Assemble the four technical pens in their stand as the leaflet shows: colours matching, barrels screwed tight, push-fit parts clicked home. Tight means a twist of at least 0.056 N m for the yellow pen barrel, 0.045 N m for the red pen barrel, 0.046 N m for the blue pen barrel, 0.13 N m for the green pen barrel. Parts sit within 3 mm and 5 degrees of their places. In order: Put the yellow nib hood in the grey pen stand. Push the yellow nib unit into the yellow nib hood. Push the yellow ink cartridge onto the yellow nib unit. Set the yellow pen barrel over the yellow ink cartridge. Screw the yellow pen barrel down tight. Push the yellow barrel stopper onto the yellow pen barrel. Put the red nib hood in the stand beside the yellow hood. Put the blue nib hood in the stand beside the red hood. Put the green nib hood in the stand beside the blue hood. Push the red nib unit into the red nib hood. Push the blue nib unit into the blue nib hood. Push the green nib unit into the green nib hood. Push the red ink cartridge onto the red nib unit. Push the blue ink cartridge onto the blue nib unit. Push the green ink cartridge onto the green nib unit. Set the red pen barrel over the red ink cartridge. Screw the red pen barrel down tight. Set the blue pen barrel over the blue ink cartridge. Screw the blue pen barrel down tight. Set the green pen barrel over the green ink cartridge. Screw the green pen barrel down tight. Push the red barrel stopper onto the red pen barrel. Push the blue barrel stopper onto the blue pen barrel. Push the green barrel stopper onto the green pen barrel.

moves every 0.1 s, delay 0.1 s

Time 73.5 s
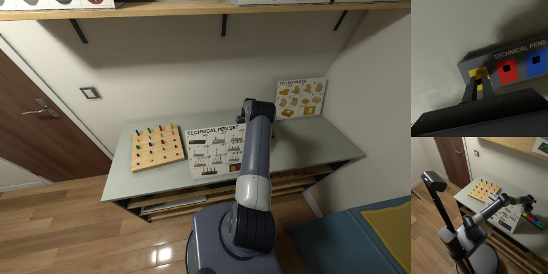C549 R566683421500600500600500505014e552583348 E491549

R500503499
hold
hold
hold
R500500499500500500516
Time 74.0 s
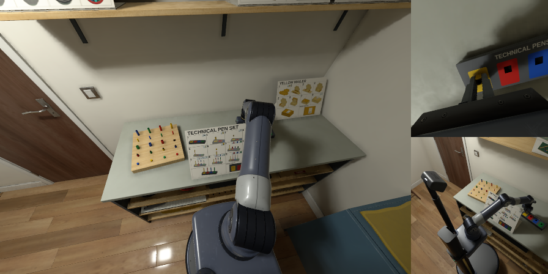C549 R566685421500600500600500505014e552584349 E491549

hold
hold
hold
hold
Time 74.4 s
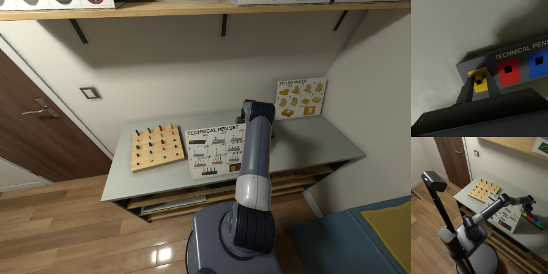C549 R566685421500600500600500505030e552584349 E491549

hold
R500488499
R498477499
R487474497500499500500
R473478493
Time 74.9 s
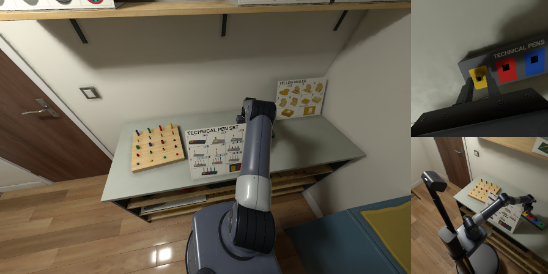C549 R566680421500600500600500505030e551581347 E491549

R462484491500499500500
R455490489500498500500
R452495488
R450497488500499500500
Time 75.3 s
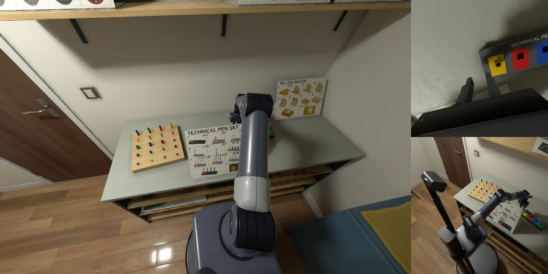C549 R550673417500600500600500508030e543571344 E491549

R448498488500498500500
R449497488
R450497488500498500500
R449498487
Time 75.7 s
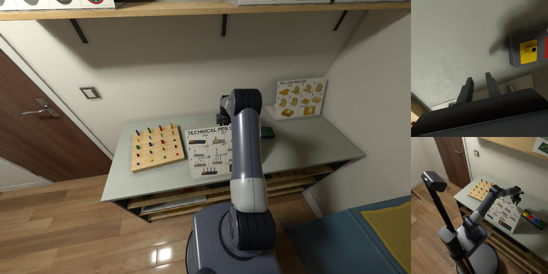C549 R528672412500600500600500510030e531566342 E491549

R448497487500498501500
R449497488500498501500
R450498488
R449498488500498500500
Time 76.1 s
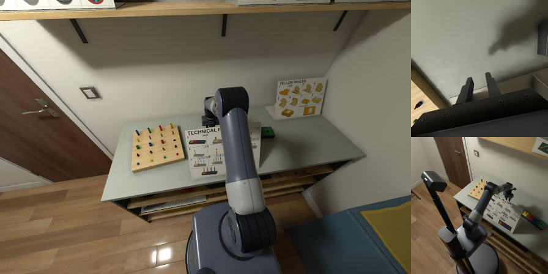C549 R505671407500600500599500513030e520564339 E491549

R449497488
R450497487500499501500
R450498487500498501500
R450498487
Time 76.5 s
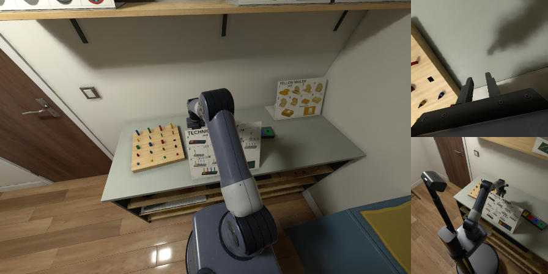C549 R483671401500600500599500515030e508564335 E491549

R450497487500498500500
R450497486
R451497484500498501500
R451497483
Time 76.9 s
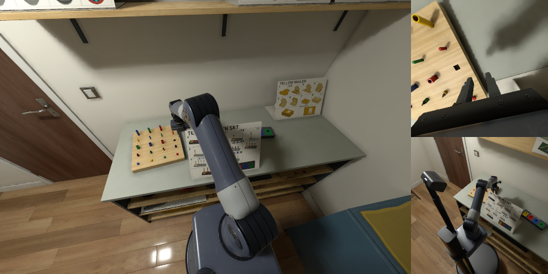C549 R460670395501600500598499517030e496567332 E491549

R452497480500498501500
R455499477
R464503474500499500500
R475509472500499500500
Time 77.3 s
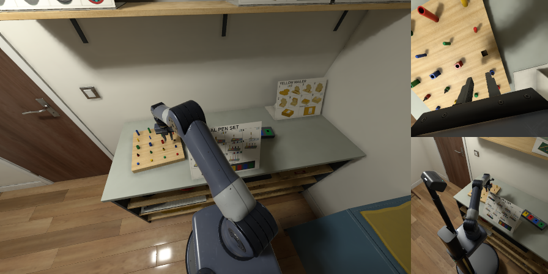C549 R441669388500600500598500520030e486571328 E491549

R486512481500499501500
R495511492
R500507498
hold
